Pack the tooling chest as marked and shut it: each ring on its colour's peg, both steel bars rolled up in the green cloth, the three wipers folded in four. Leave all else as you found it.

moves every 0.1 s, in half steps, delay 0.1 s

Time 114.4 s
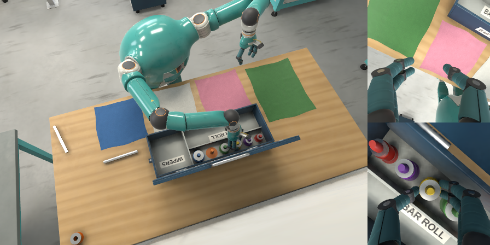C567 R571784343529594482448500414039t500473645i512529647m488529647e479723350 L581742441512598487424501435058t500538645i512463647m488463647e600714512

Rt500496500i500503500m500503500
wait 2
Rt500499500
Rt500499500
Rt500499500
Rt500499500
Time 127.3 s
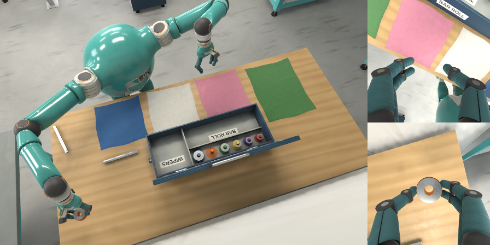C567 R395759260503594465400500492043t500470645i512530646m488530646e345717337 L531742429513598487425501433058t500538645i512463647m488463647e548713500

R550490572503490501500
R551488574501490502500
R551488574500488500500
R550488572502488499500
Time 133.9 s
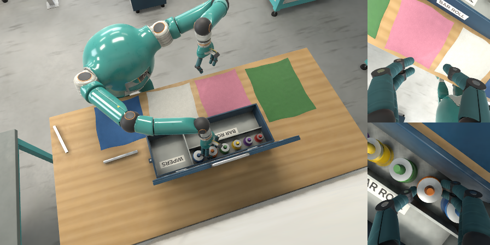C567 R538784333528594480442500418046t500468645i512532647m488532647e447727348 L531742429513598487425501433058t500538645i512463647m488463647e548713500

Rt500496500i500503500m500503500
Ri500503500m500503500
hold
Rm500502500
hold
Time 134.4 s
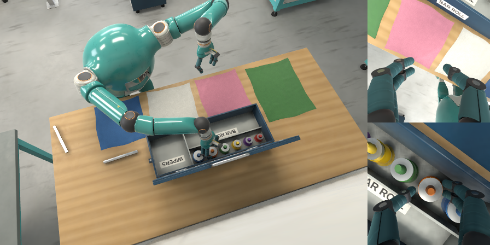C567 R538784334528594480442500418053t500465645i512535647m488535647e447727349 L531742429513598487425501433058t500538645i512463647m488463647e548713500

hold
R499482498m500502499
R499460498
R494434502t500499500m500500499
R487420506m500499500
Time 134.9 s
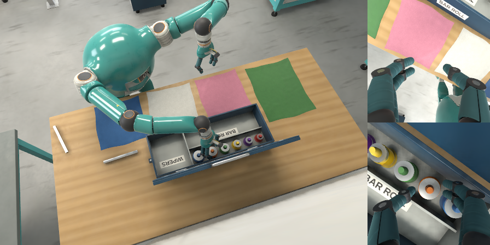C567 R538778333528594480442500418054t500465645i512536647m488537646e447725349 L531742429513598487425501433058t500538645i512463647m488463647e548713500

R472420511e475444490
R456426517m500499501
R442438517501502502500
R432450513501504502500
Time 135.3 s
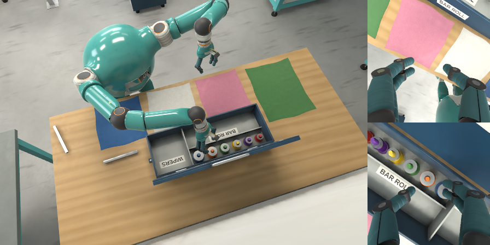C567 R531761336529594480442500418054t500464645i512536647m488536646e441714346 L531742429513598487425501433058t500538645i512463647m488463647e548714500

R431466507504516502500
R431476505505528504500
R429486501505532504500
R422490498507532503500
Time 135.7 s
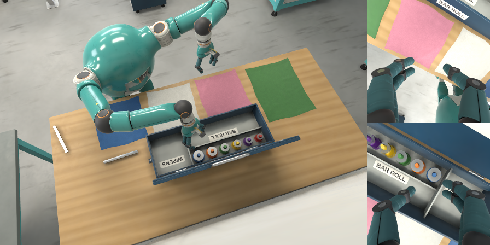C567 R513754338523595478429501430054t500464645i512536647m488536647e426706339 L531742429512598487425501433058t500538645i512463647m488463647e548714500

R417492497507534503500
R416490496505534504500
R417490497506534506500
R417492497506534506500
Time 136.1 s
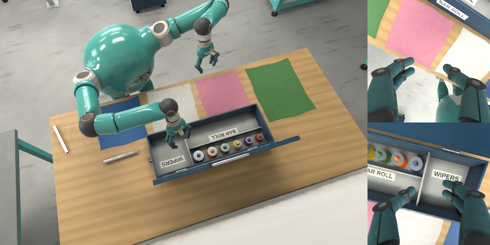C567 R495752337516596477414502450054t500464645i512536647m488536647e413702334 L531742429512598487425501433058t500538645i512463647m488463647e548714500

R417492497505532504500
R416492496505532504500e438486490
R416492496505534504500e438486493
R417492497505534504500e439492495
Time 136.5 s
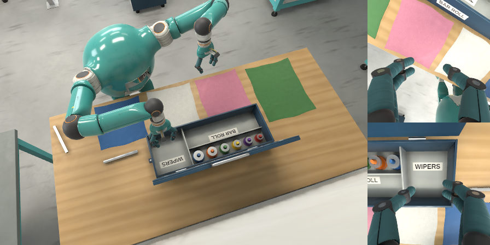C567 R476750336508597477404502473054t500464645i512536647m488536647e399700332 L531742429512598487425501433058t500538645i512463647m488463647e548713500

R420494498507534503500e439498495
R422496498507534503500e438498497
R427498498506532501500
R431500497506532501500
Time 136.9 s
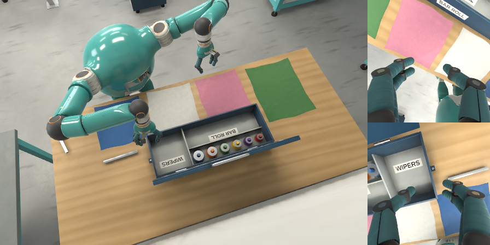C567 R459750335502598480400501498054t500464645i512536647m488536647e385700331 L531742429512598487425501433058t500538645i512463647m488463647e548714500

R433500496504534499500
R433502496504534499500
R433504496504532499500
R431504497504532499500
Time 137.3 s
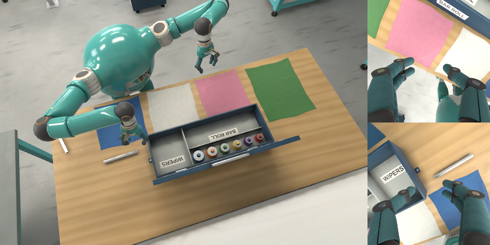C567 R446750334499599483402502520054t500464645i512536647m488536647e376701331 L531742429512598487425501433058t500538645i512463647m488463647e548714500

R433502496504534499500
R431502497504534499500
R432504499506534498500
R434504498506532498500
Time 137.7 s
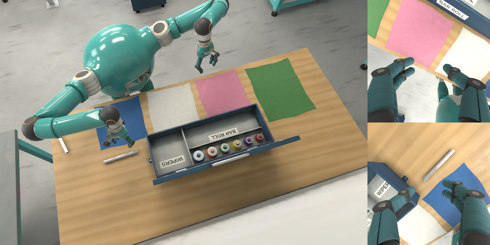C567 R431751334496599487410502543054t500464645i512536647m488536647e362705332 L531742429512598487425501433058t500538645i512463647m488463647e548714500

R433502496506532501500
R436502497506532501500
R446502497503526501500
R460502498503520501500
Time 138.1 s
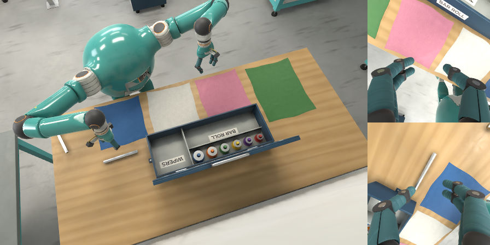C567 R416751333494600492424501565054t500464645i512536647m488536647e346711337 L531742429512598487425501433058t500538645i512463647m488463647e548714500

R480502499
hold
R500500500500500500500
hold
hold
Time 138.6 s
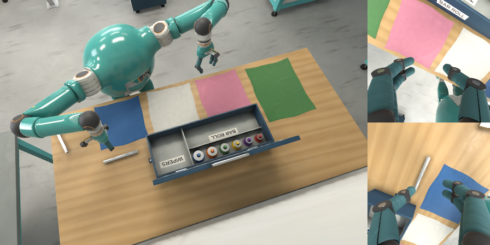C567 R413752333494600494427500569054t500464645i512536647m488536647e344712338 L531742429513598487426501433058t500538645i512463647m488463647e548714500

B499500493
B496498481
B493496467
B490495455
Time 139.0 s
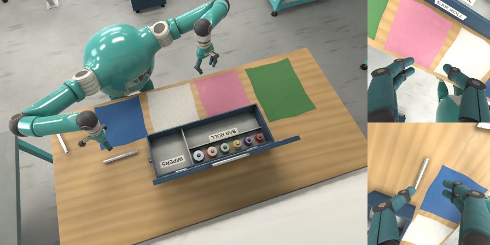C567 R408752333494600494430500571054t500464645i512536647m488536647e337712343 L529742425512598487423501436058t500538645i512463647m488463647e549714494

B487494444
B485494435
B484493429
B483493426
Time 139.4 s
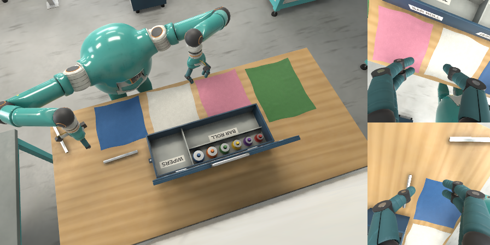C567 R380752339493600495443500582054t500464645i512536647m488536647e310712363 L515742408509598485413501451058t500538645i512463647m488463647e547714471

B483493425
B483493425
B484493429
B486493437
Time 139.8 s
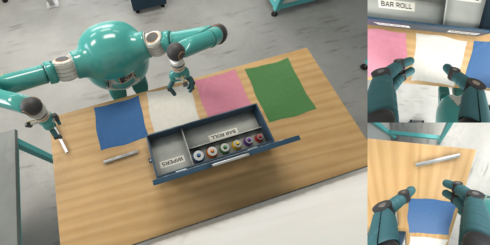C567 R347752354492600497463500593054t500464645i512536647m488536647e284712392 L494742391506598483404501471058t500538645i512463647m488463647e539714445

B488494446
B491496457
B493497469
B496498481
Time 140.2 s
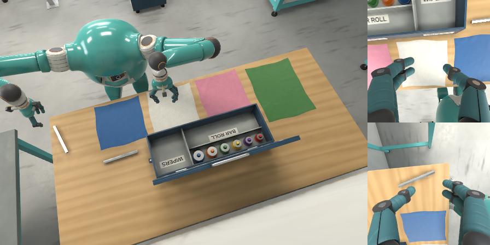C567 R327752368492600498478500597054t500464645i512536647m488536647e272712412 L478742382503598482401501486058t500538645i512463647m488463647e532713430

hold
hold
hold
hold
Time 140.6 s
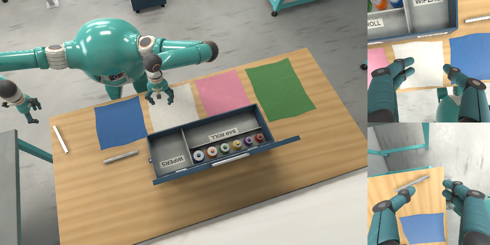C567 R324752370492600498480500598054t500464645i512536647m488536647e271712414 L476742380503598482401501488058t500538645i512463647m488463647e531714429

hold
hold
hold
R503502498500504500500t500502500i500497500m500497500 L492502491500494500500t500498500i500502500m500503500
